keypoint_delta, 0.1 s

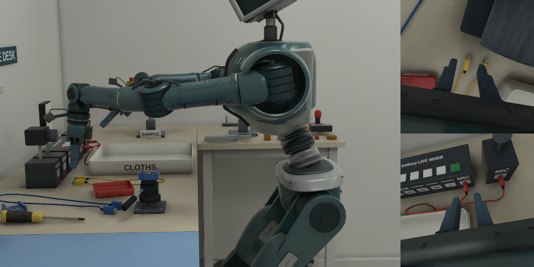R -357 341 2068, -71 70 -3, -6 -1 100, 24. L -384 394 1676, -13 99 -1, -10 0 99, 36. Base. Camera 466, 0 18 98, 100 2 0

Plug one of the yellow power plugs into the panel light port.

R521481443500496493497496492 L500504501499499500498499500 B500500500
